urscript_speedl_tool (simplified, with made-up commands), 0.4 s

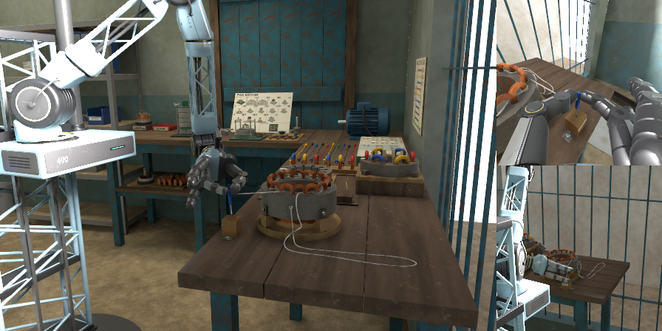R -60 286 999, 29 26 -92, -96 0 -30, 3, tips 0 -16 176, 30 94 176, 0 11 177, -30 97 176. Base. Camera 406, -1 22 98, 100 3 0

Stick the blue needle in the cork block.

speedl(in_tool([-0.020, 0.000, 0.015, 0.00, 0.00, 0.00]), a=5)
rq_move(255)
set_thumb([0.000, 0.000, 0.000])
set_index([0.000, 0.000, 0.000])
set_middle([0.000, 0.000, 0.000])
set_ring([0.000, 0.000, 0.000])
set_base([0.000, 0.000, 0.000])
